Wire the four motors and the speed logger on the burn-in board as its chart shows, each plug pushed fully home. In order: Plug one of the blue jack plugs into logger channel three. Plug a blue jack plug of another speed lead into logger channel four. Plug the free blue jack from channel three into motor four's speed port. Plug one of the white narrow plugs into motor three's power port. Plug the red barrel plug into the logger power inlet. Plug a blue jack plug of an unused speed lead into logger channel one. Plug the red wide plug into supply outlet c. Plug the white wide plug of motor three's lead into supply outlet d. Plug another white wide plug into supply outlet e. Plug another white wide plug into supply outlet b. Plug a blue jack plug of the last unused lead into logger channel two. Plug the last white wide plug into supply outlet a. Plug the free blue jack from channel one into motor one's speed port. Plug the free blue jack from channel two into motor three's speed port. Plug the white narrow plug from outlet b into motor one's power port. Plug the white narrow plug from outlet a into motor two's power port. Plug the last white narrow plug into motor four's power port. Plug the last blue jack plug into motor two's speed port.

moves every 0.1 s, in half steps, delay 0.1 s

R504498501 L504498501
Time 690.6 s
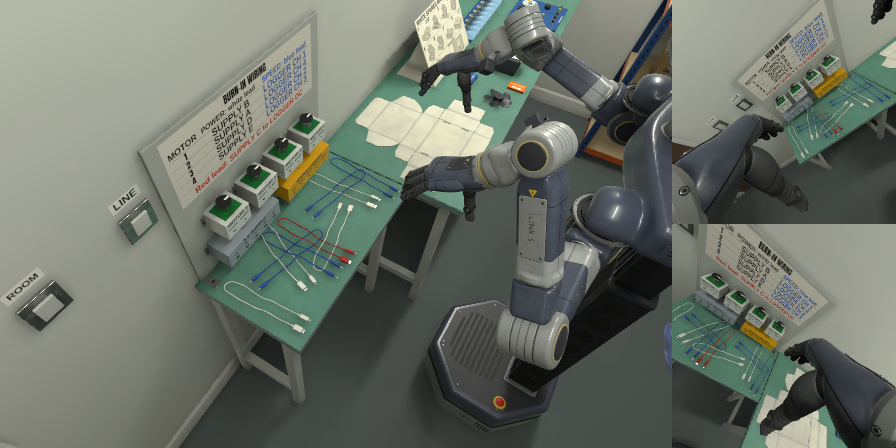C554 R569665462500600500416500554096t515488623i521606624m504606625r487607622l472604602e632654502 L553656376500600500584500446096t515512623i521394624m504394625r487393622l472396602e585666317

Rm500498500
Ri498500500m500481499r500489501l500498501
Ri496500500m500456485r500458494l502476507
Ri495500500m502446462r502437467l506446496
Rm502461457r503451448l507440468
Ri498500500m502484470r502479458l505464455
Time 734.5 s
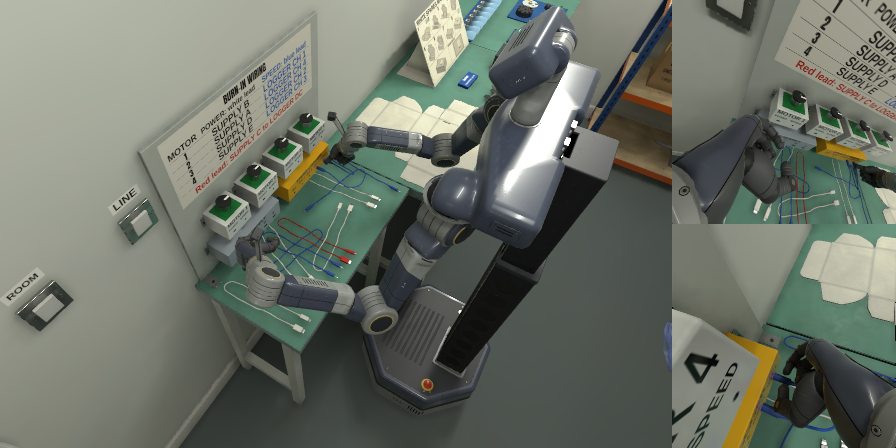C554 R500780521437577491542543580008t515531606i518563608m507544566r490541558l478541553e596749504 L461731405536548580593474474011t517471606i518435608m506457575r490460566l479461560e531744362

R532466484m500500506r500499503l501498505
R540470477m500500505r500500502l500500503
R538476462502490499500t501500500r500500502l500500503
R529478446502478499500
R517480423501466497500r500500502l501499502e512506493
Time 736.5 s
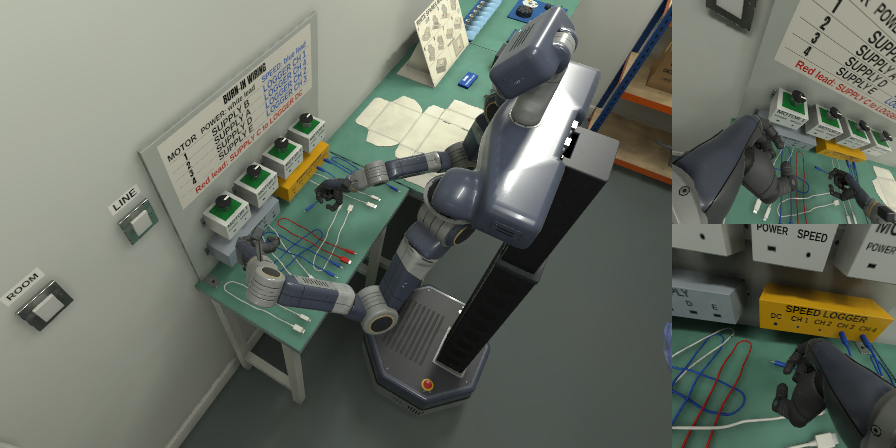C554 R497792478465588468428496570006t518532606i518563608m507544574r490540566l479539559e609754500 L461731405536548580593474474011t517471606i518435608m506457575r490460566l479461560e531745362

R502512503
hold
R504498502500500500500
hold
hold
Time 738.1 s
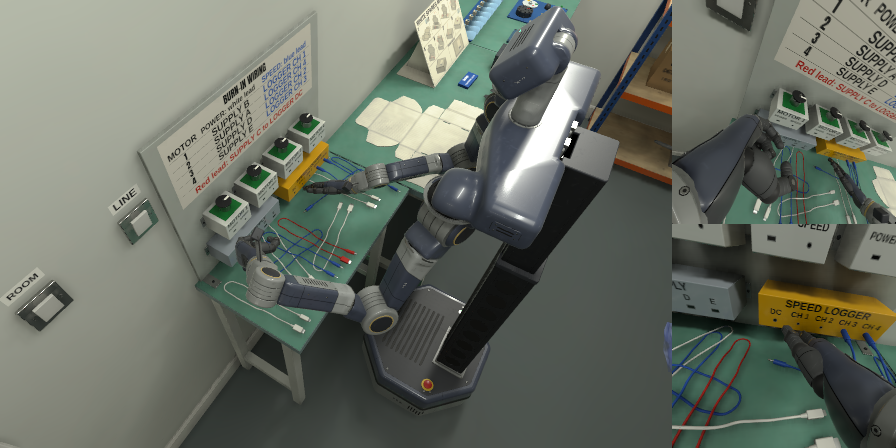C554 R497794479464588469428495569022t557602577i524636604m504641613r483636606l458617591e610754500 L461731405536548580593474474011t517471606i518435608m506457575r490460566l479461560e531745362

Rt481460508i495420515m502414466r507410475l517428494
Rt469456496i499447502m503449453r506435449l516435467
Ri501477497r503475458l505465460
Rt486484496i500495499l505492477
Rt493497497i500496499m500499494r500499494l504500493
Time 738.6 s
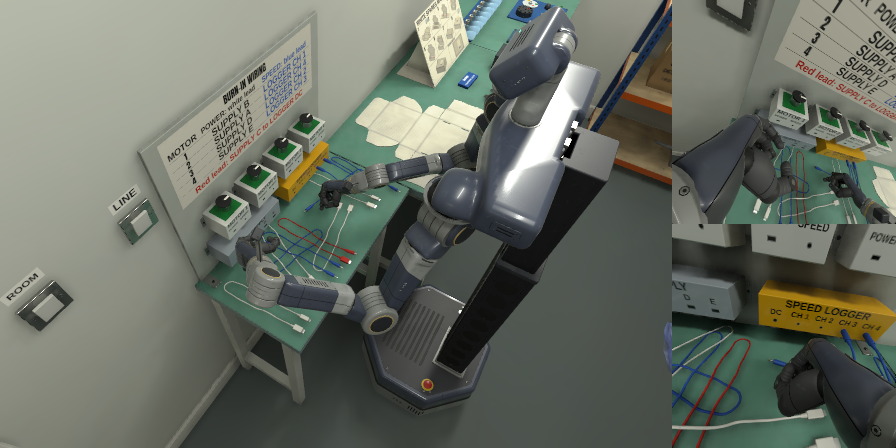C554 R497794479464588469428495569000t524546582i517552626m506544578r490540571l477538564e610754500 L461731405536548580593474474011t517471606i518435608m506457575r490460566l479461560e531745362

R501500502t497498498r500500496l501501496
R497504506507500505500l501501496
R493506511518500510500
R486508520532502516500
R479510531544504520500
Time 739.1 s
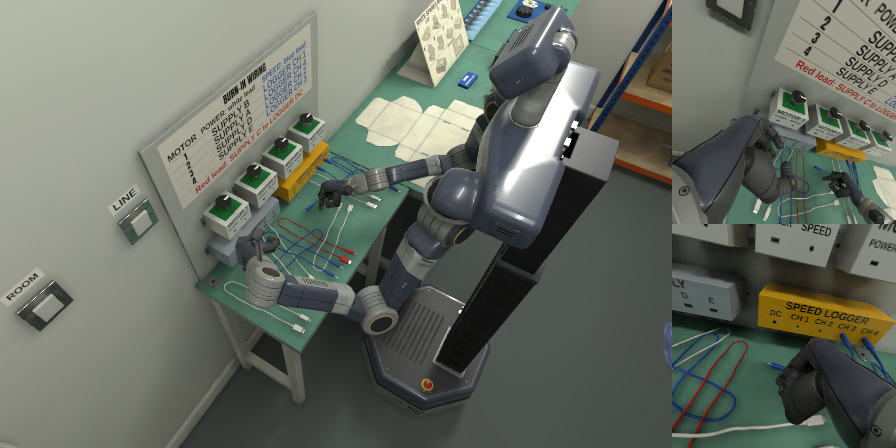C554 R495795481460589478428484568000t521544580i517548625m506543574r490540567l478539560e611754499 L461731405536548580593474474011t517471606i518435608m506457575r490460566l479461560e531745362

R475510533545504522500
R473508532543504521500
R476506526532504519500
R482504517519504512500
R492508510
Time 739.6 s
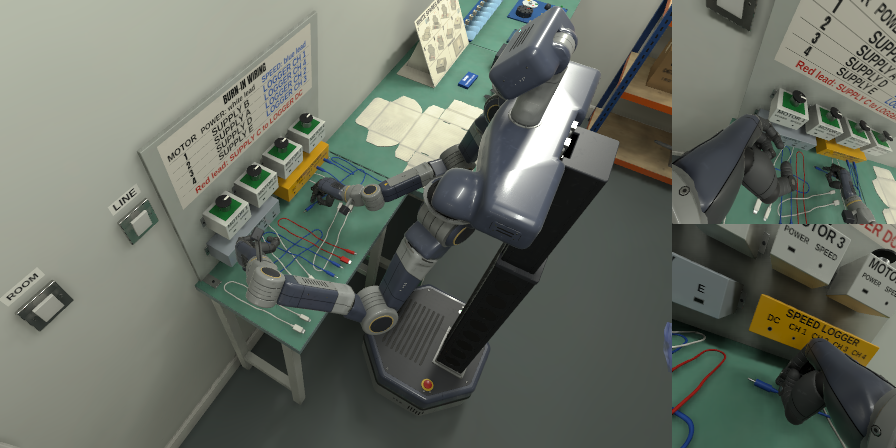C554 R487798490444582511437449558000t521544580i517548625m506543574r490540567l478539560e605754498 L461731405536548580593474474011t517471606i518435608m506457575r490460566l479461560e531745362

R499512503
R501512502
R503510501
R503508501
R504504500
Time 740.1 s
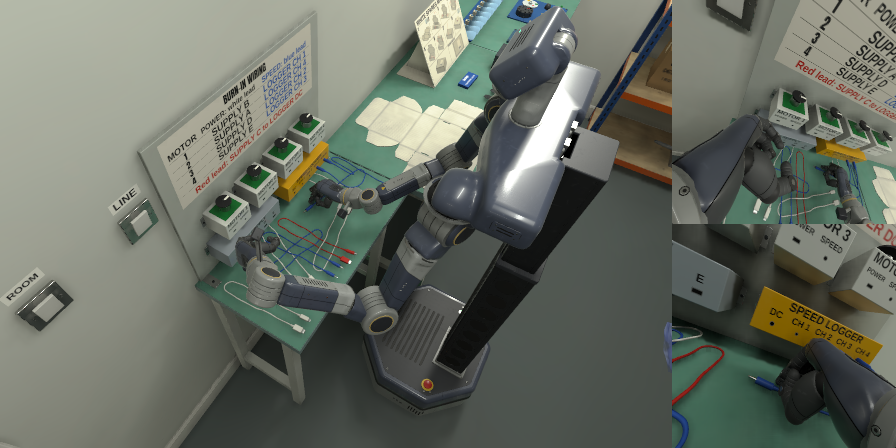C554 R486801491443581513437447558000t521544580i517548625m506543574r490540567l478539560e602753498 L461731405536548580593474474011t517471606i518435608m506457575r490460566l479461560e531745362

R508500498
R515498494
R518498492e512502500
R520498491
R522500490
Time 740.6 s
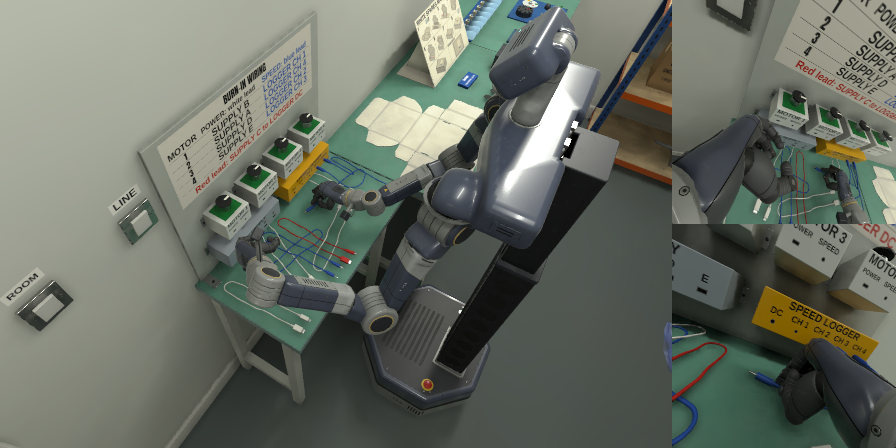C554 R489801489443581513437447558000t521544580i517548625m506543574r490540567l478539560e604753498 L461731405536548580593474474011t517471606i518435608m506457575r490460566l479461560e531745362

R522498490
R513494495
R503490501
R499484503
R501476502
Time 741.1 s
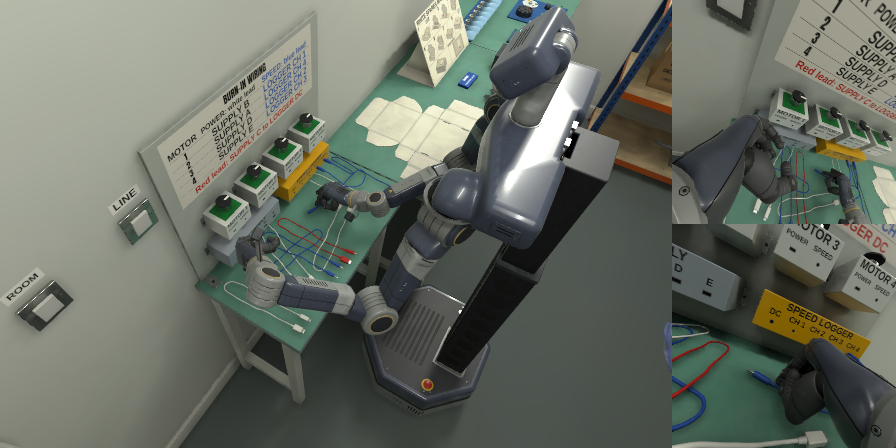C554 R492800488443581513437447558000t521544580i517548625m506543574r490540567l478539560e608755496 L461731405536548580593474474011t517471606i518435608m506457575r490460566l479461560e531744362

R510476497487498494500
R520480491473494486500
R522482487461492481500
R522486487454494476500e513498511
R521490488457494479500e501496522
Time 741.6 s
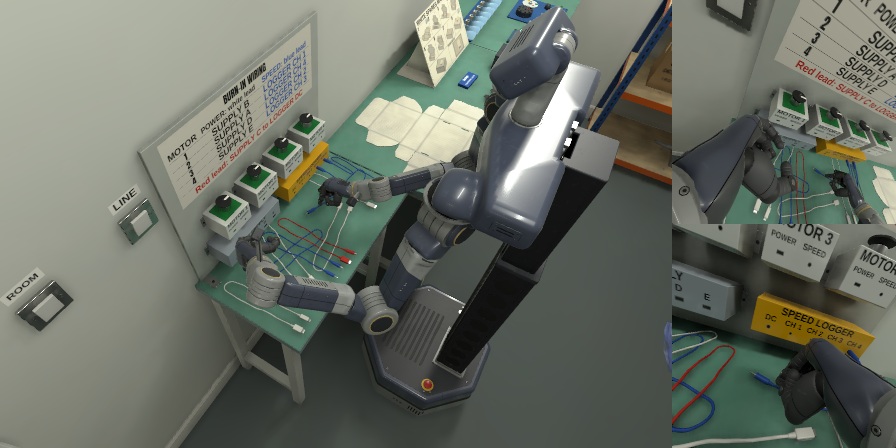C554 R496794484455588487429474566000t521544580i517548625m506543574r490540567l478539559e614756494 L461731405536548580593474474011t517471606i518435608m506457575r490460566l479461560e531744362

R518496487465496484500e499496522
R513500490475498489500
R509500495484498493500
hold
hold
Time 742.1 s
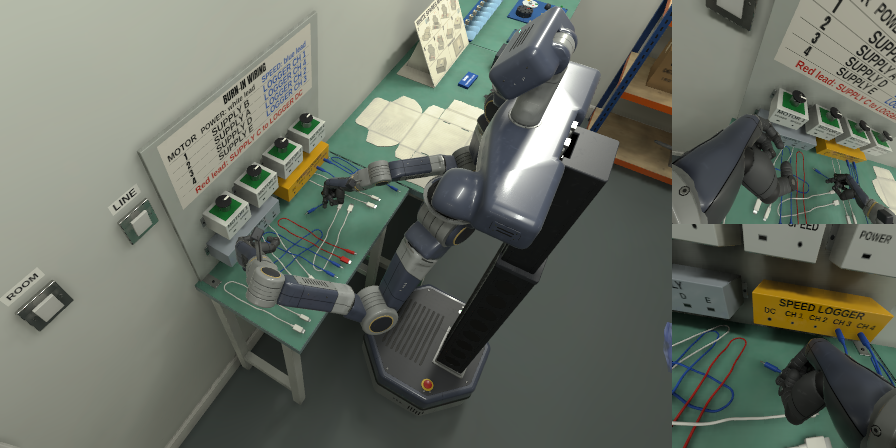C554 R499794481464587467426495567000t521544580i517548625m506543574r490540567l478539559e614755497 L461731405536548580593474474011t517471606i518435608m506457575r490460566l479461560e531745362

hold
hold
hold
R504500502
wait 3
Rt500500502i500503501
Rt499498518i498517504
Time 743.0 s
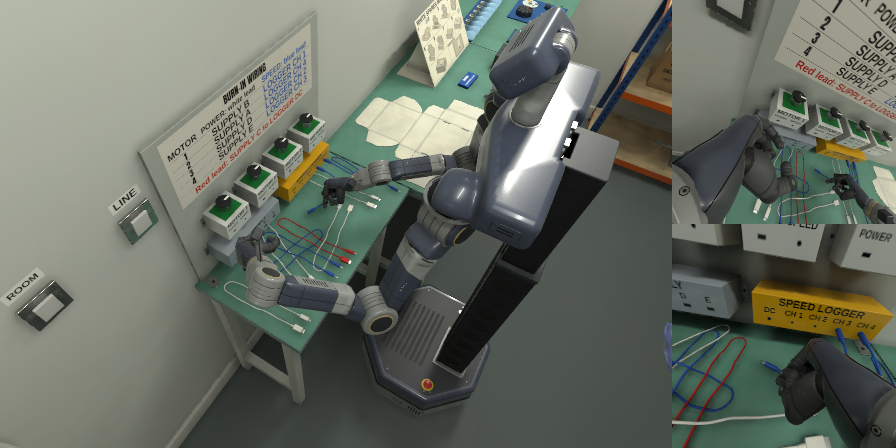C554 R499794481464588467426495567000t521544580i517548625m506543574r490540567l478539559e614755497 L461731405536548580593474474011t517471606i518435608m506457575r490460566l479461560e531745362

Rt497481538i498537503
Rt495458540i498547499
Rt496449523i500540496l501500500
Ri500524495
Rt499482497
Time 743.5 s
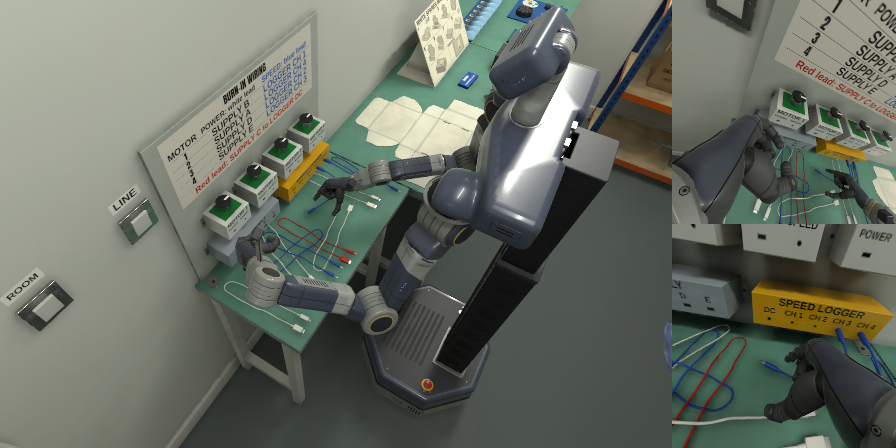C554 R499794481464588468426495567064t516494625i515603625m506543574r490540567l478539560e614755497 L461731405536548580593474474011t517471606i518435608m506457575r490460566l479461560e531745362

hold
hold
hold
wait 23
Rt500513502i500489502
Rt500517500i500484500
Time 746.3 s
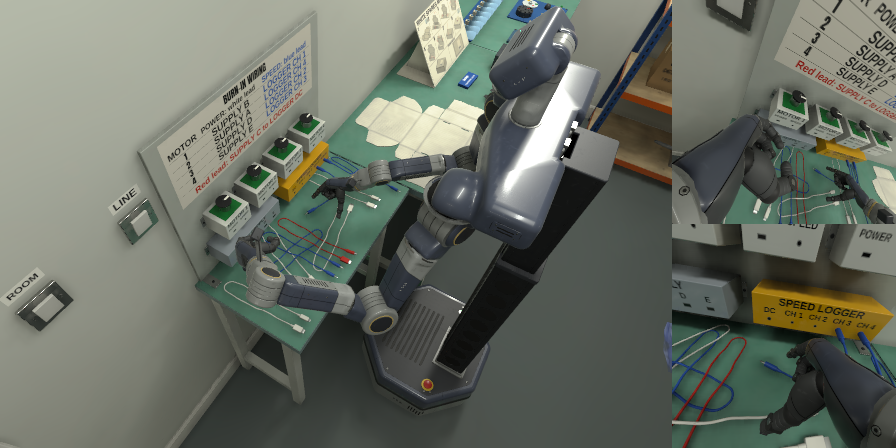C554 R499794481464588468426495567067t515491623i515602625m506543574r490540567l479539560e614755497 L461731405536548580593474474011t517471606i518435608m506457575r490460566l479461560e531745362

Rt500516495i500486497
Rt500513488i500489489
Rt501511485i501488484
Rt501512488i501490487
Rt501513493i501490493
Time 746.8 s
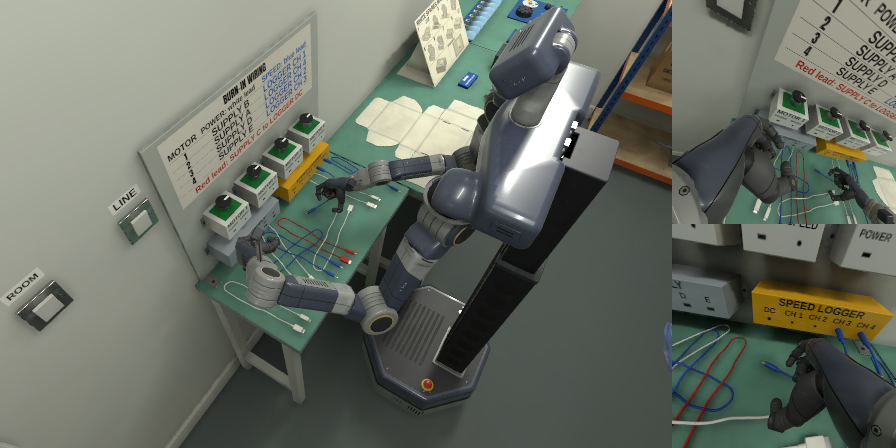C554 R499794481464588468426495567029t517516609i516577609m506543574r490540567l479539560e614755497 L461731405536548580593474474011t517471606i518435608m506457575r490460566l479461560e531745362

Ri501491499
Rt501510500i502488500
Ri501495500
Ri501495500
Rt500499499i500498499
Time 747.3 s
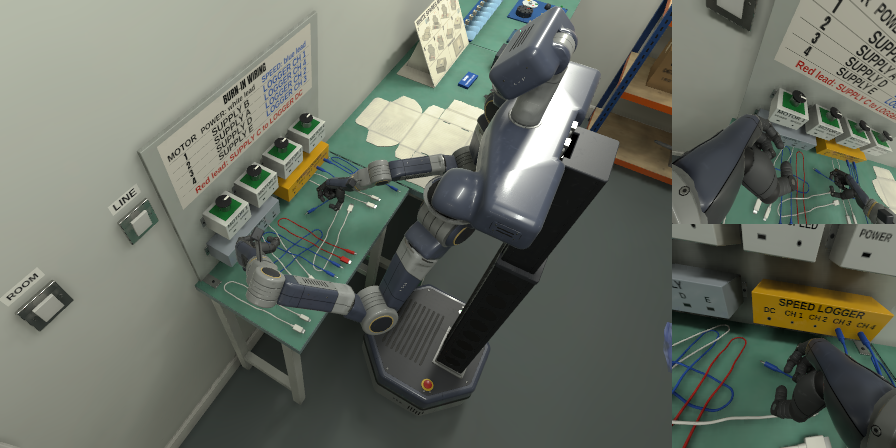C554 R499794481464588468426495567010t517529607i518565608m506543574r490540567l479539560e614755497 L461731405536548580593474474011t517471606i518435608m506457575r490460566l479461560e531745362

Rt500501497i501491496m500500498r500500498l500500499
Rt500501500i500499500m500500501r500500499l501500500
Rt500504499i500495499m500500499
Rt500500501i499503502m500500501r500500501l500500501
Rt500500501
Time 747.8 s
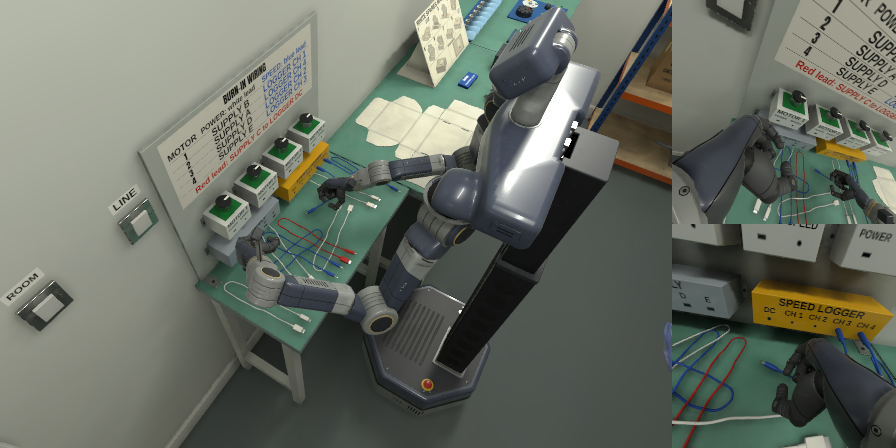C554 R499794481464588468426495567004t517532605i518559607m506543573r490540566l479539559e614755497 L461731405536548580593474474011t517471606i518435608m506457575r490460566l479461560e531745362

hold
hold
R501500502
R498502501
R494504501
R491508501
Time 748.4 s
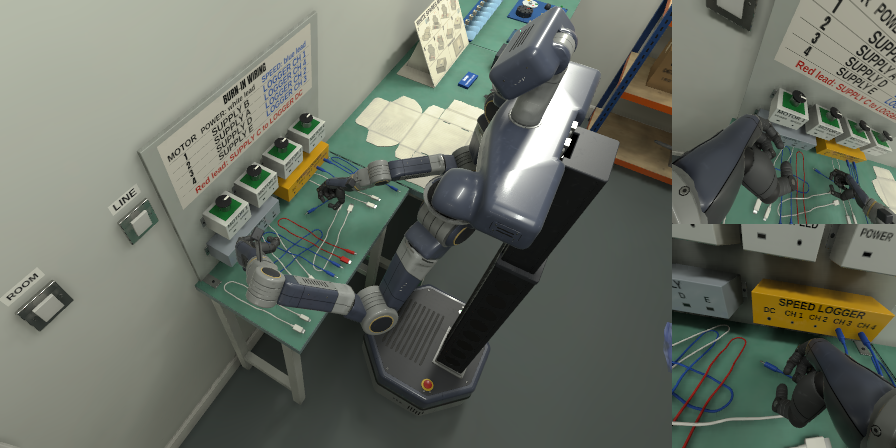C554 R498794481464588468426495567006t517531607i518562608m506543574r490540566l478539560e613755498 L461731405536548580593474474011t517471606i518435608m506457575r490460566l479461560e531745362

R488512503
R483514503
R482514501
R482512501500502500500
R485510502
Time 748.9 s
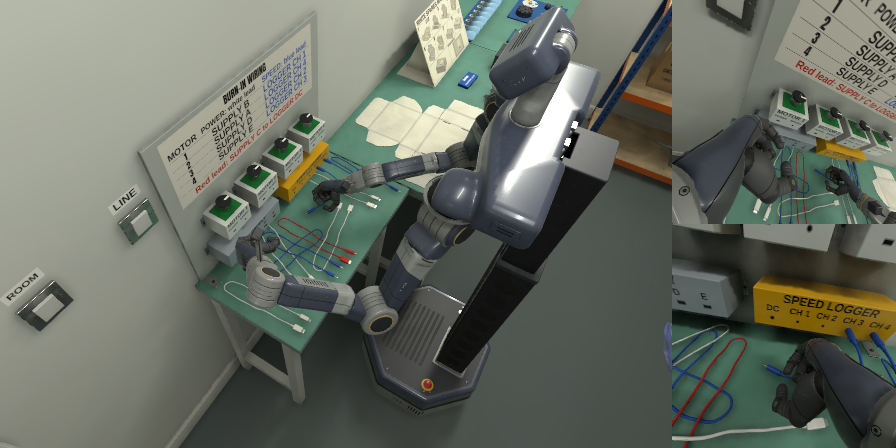C554 R494798482464588467426495567006t517531607i518562608m506543574r490540566l478539560e609753501 L461731405536548580593474474011t517471606i518435608m506457575r490460566l479461560e531745362

R490506503
R497502502
hold
hold
R492504502500510500500
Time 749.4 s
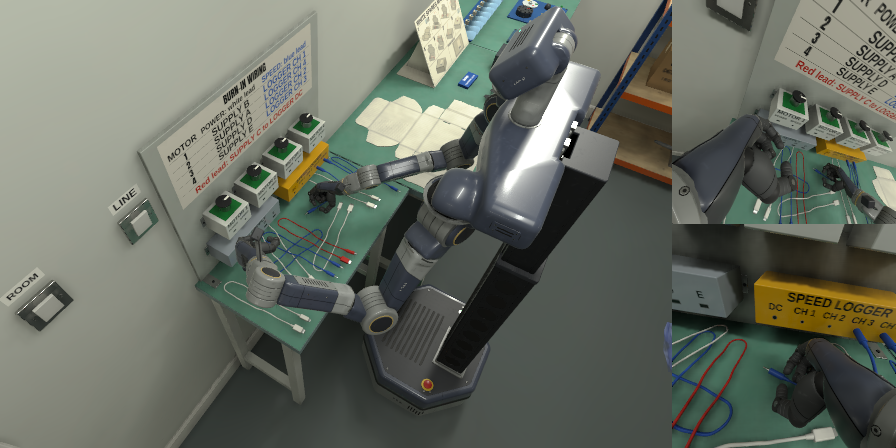C554 R491800482464588468427495568006t517531607i518562608m506543574r490540566l478539560e605752502 L461731405536548580593474474011t517471606i518435608m506457575r490460566l479461560e531745362

R483508503500520500500
R483508503502520499500
R488506503502516499500
R495510503500510500500
R501516502
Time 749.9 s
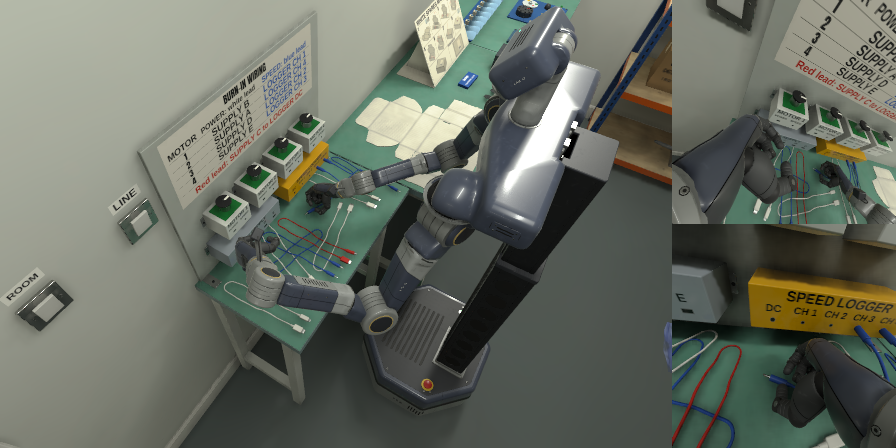C554 R487802483461588474437495577006t517531607i518562608m506543574r490540566l478539560e599751501 L461731405536548580593474474011t517471606i518435608m506457575r490460566l479461560e531745362

R504516502
R503512501
hold
R503504501
hold
